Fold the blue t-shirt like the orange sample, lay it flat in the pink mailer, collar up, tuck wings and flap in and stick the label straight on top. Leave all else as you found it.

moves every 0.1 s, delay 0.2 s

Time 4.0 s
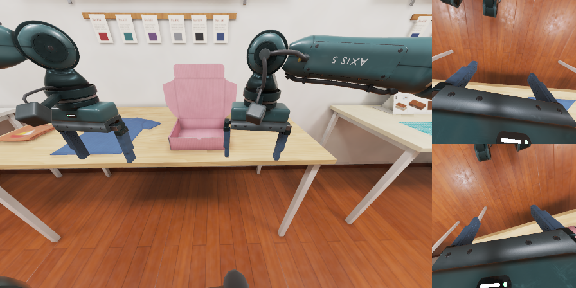C533 R522558324500600500401500511110e589509290 L437555318500600500401500512110e385499264 E506533

hold
E510499
E535497
E568494
E596492
E608491
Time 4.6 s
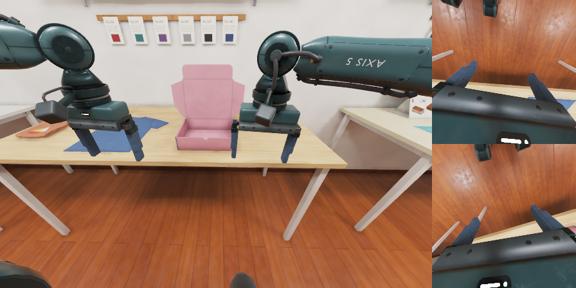C533 R530558322500600500402500519110e594509283 L444555323500600500402500520110e388499273 E511533

E601492
E576494
hold
hold
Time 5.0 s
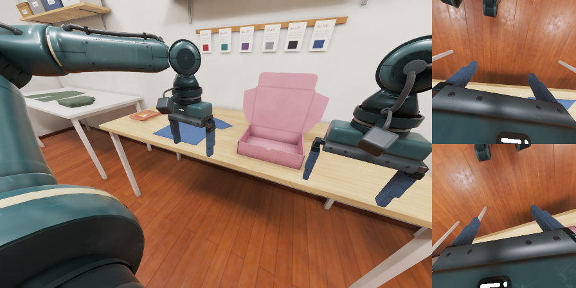C531 R566559301500600500419500559110e608509238 L489556338500600500420500559110e417500316 E536531

hold
hold
hold
hold
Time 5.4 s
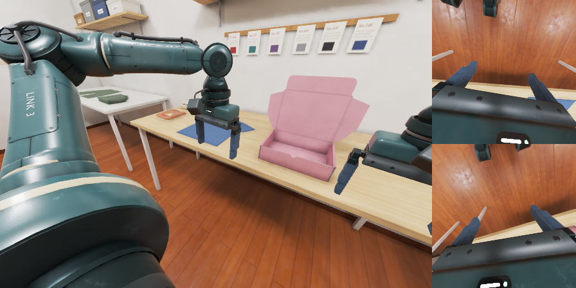C530 R574559294500600500426500567110e608510227 L500556339500600500426500568110e427500325 E542530

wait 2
L501500502501500499500
L502500505503500498500
L504500509504500496500
L506499513506499494500e494501497
L507498517508499492500e493500495
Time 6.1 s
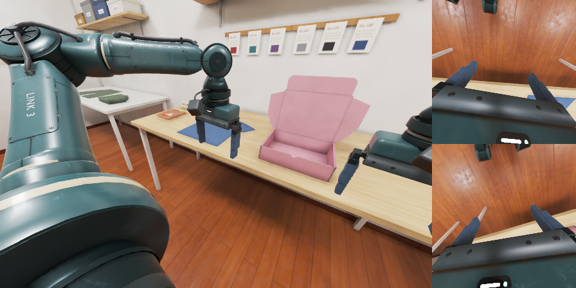C530 R574559294500600500426500567110e608510227 L501556340502600503426500568110e427500325 E542530

L508496520510500490500e491502496
L509494524512501489500e489504496
L511491527514501487500e489505495
L512487529516501486500e488506495
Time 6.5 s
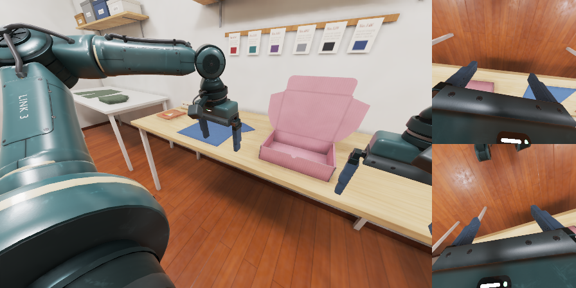C530 R573559294500600500426500567110e608510227 L505555348515598515426501567110e424501323 E542530

L513483529518503485500e487507495
L514479529519504484500e486508494
L515474528521506483500e486509494
L515469525522508482500e485511494
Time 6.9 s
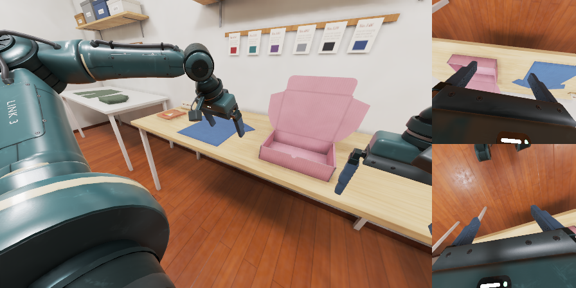C530 R574559294500600500426500567110e608510227 L510548361537585538429500570110e418503321 E542530

L515464520523509482500e485512495
L515460514525511482500e485513495
L515457506526514483500e485515495
L514456496527516483500e486517496
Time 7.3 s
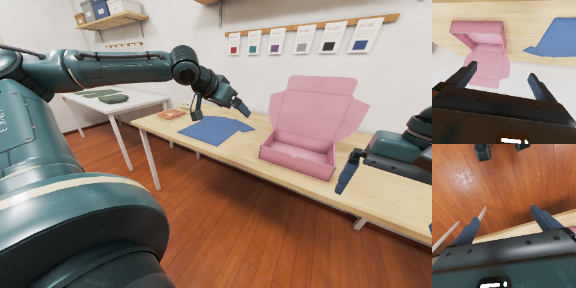C530 R574559294500600500426500567110e608510227 L517534371562555555437493577110e412508319 E542530

L513456487528518484500e487518497
L511457476530520486500e488518497
L507460468532521488500e488518496
L502465463534520491500e489515495
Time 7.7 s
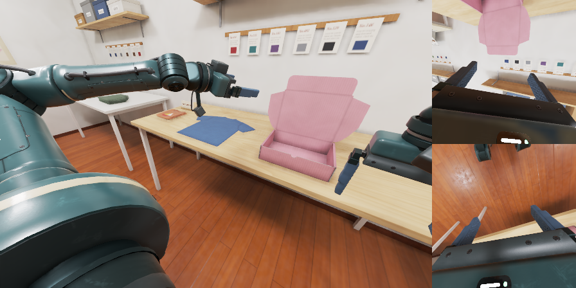C530 R574559294500600500426500567110e608510227 L523514367585514550454473585110e406514317 E542530

L497474461535519495500e490514494
L494484457538519500500e489515493
L490494459537517502500e490514493
L490508461535516505500e491512493
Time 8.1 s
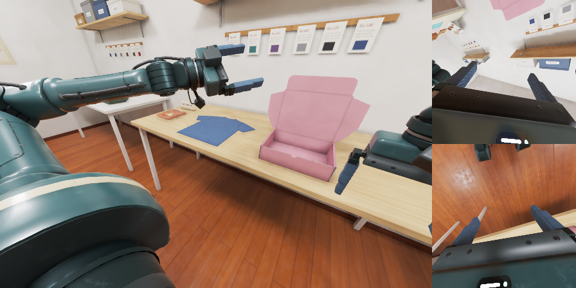C530 R574559294500600500426500567110e608509227 L523501351596484521474435572110e401521314 E542530

L489519462533516508500e492514494
L488529465532516511500e493514495
L486538470531515513500e494513495
L483545476530515515500e495513496
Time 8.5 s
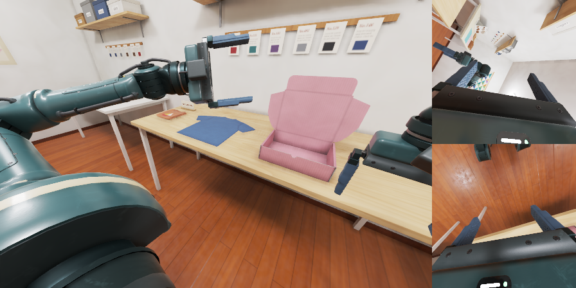C530 R574559294500600500426500567110e608510227 L518506334599490489494406533110e397527311 E542530

L481550483528514517500e495514497
L479553490526512519500e497515499
L476555496525511521500e498515500
L473554503523509522500e498515500
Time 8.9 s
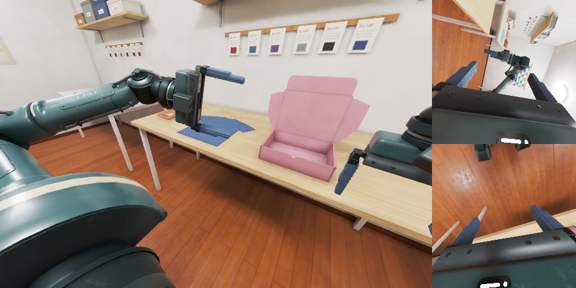C530 R574559294500600500426500567110e608510227 L511526325593522471519403487110e394533309 E542530

L471551509521507522500e499515501
L470547513519506522500e500512502
L469543516517505523500e500511503
L467538518516503522500e501510503
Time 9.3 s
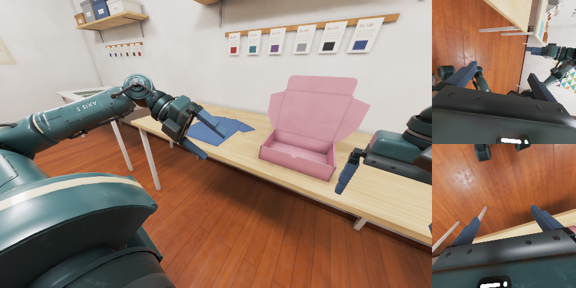C530 R574559294500600500426500567110e608510227 L499549327576559474543424452110e393540308 E542530

L467533520515502521500e501510503
Re500500501 L468527520513501520500e502509503
L470522519511500519500e503509503
L472517518510499517500e501508502
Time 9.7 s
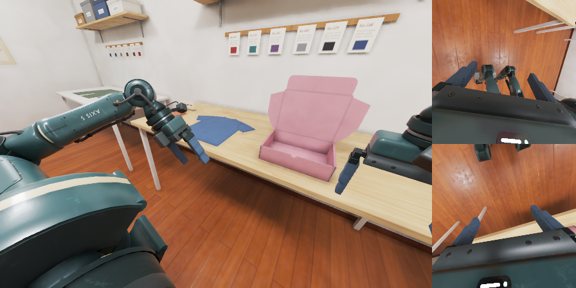C530 R574558294500600500426500567110e608509227 L484565335552585489561454435110e393544309 E542530

L474514517509499516500e502507503
L477510515508498514500e502506503
L480507513506498512500e502504503
L482506510505498510500e502505502
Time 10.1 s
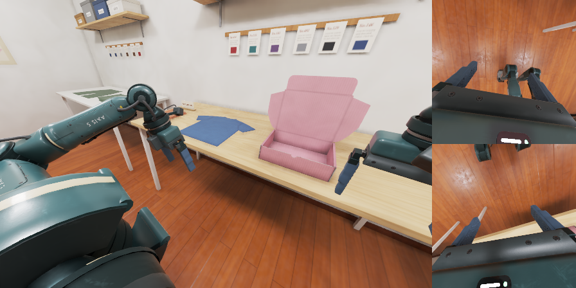C530 R574559294500600500426500567110e608510227 L472572343529596503570481431110e394548310 E542530

L485504509504498508500e502504502
L489502507503499506500e502502502
L492501504503499505500e501501501
L495501502
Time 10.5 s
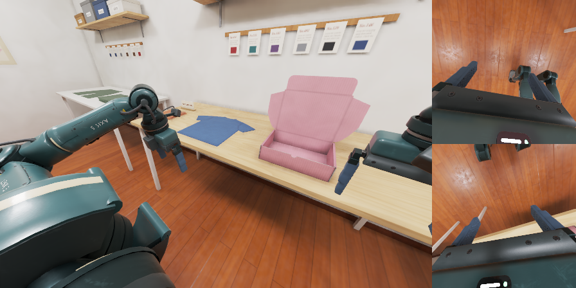C530 R574559294500600500426500567110e608510227 L465574348515598511574496433110e395550311 E542530

hold
hold
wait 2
R502500499500502500500
R506499496500506500500
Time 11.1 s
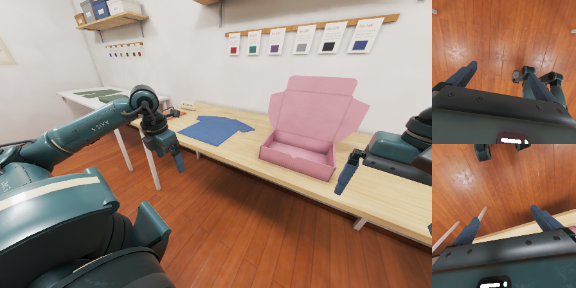C530 R574559294500600500426500567110e608510227 L463575349512598513574500433110e395551311 E542530

R511498493501510500500
R516498490501514499500
R520498487501518499500e510504481
R523498483502523499500e512507477
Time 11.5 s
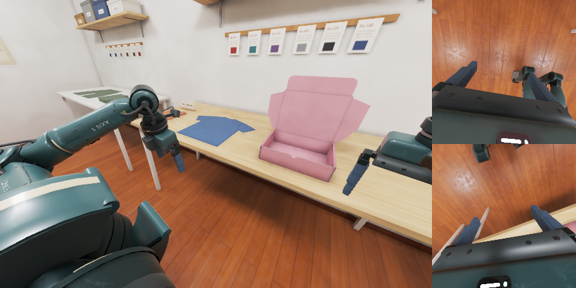C530 R577558291500600501434500575110e609510224 L463575349512598513574500433110e395551311 E542530

R525498480502527500500e512507472
R527498476502529500500e511506469
R529498473502532500500e511508465
R530499470503536500500e510509462
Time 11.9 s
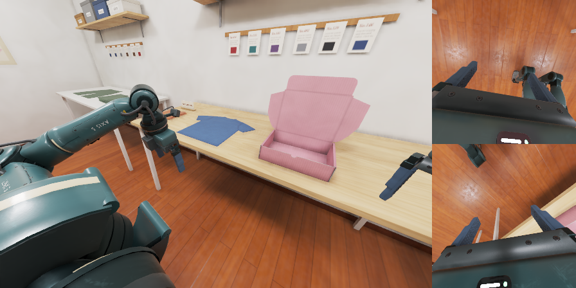C530 R587557284502600503466498594110e614512214 L463575349512598513574500433110e395550311 E542530

R530501467503538500500e509512459
R528503464503540500500e507514457
R526504462504541501500e504516456 L500500500
R524505460504542502500
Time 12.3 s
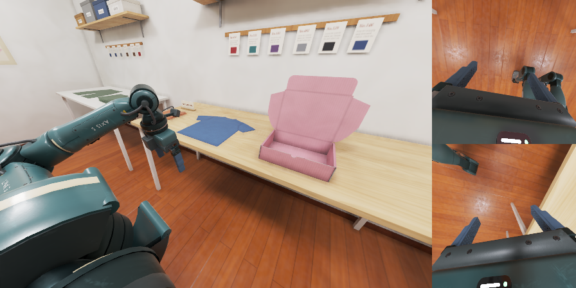C530 R601557270504600506520493598110e619516197 L463575349512598513574500433110e395551311 E542530

R522506459504543502500
R519508459504543502500
R516509460504543502500
R512510461504542503500
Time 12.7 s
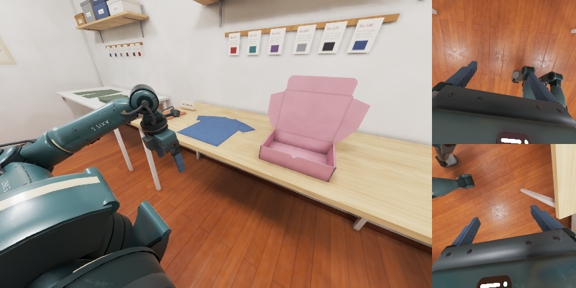C530 R611560252507599509575489565110e619524177 L463575349512598513574500433110e395551311 E542530

R509511463504540503500
R506512465504538503500
R503511468504536503500
R501511470504534503500
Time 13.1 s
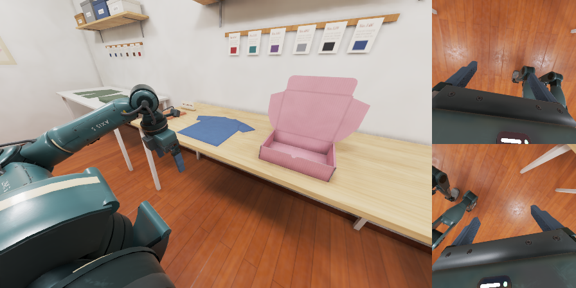C530 R616564235509599511599490507110e614533159 L463575349512598513574500433110e395551311 E542530

R500510474504531503500
R499510478503527503500
R498509481502523502500
R498507485502519502500
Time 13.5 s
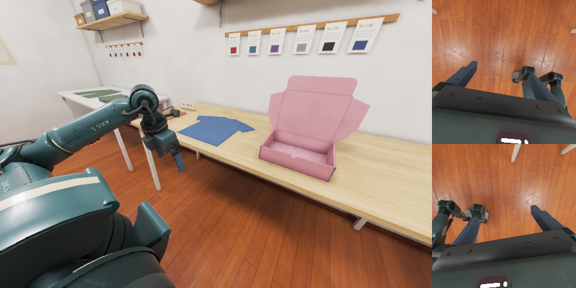C530 R617569222511599513591496458110e607542146 L463575349512598513574500433110e395551311 E542530

R498505488502514502500
R499504492501510501500
R499502496501506500500
R499501498500502500500
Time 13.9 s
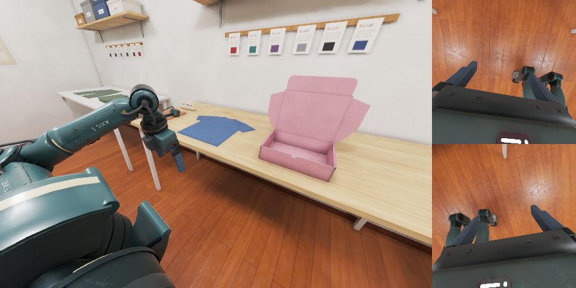C530 R616572216511598513577500436110e602547140 L463575349512598513574500433110e395551311 E542530

R500500499
hold
hold
hold
B501501500
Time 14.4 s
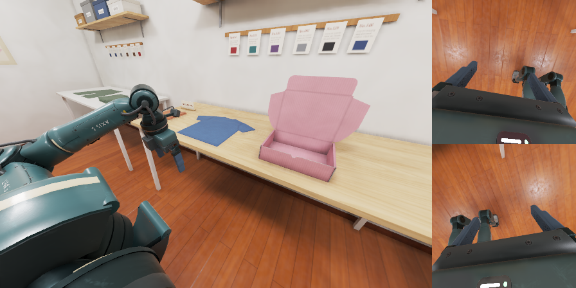C530 R616572215512598513574500433110e601548139 L463575349512598513574500433110e395551311 E542530

B502503500
B503505501
B504507501
B505509501
B507511502
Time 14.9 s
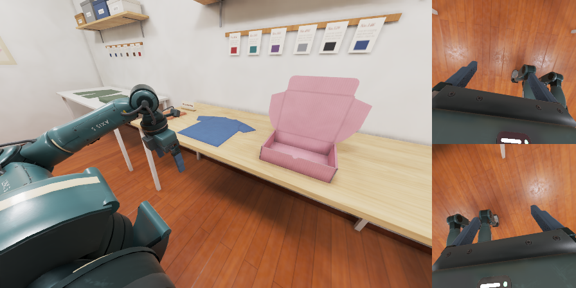C530 R616572215512598513574500433110e601548139 L463575349512598513574500433110e395551311 E542530

B508513502
B509515502
B510517503
B511519503
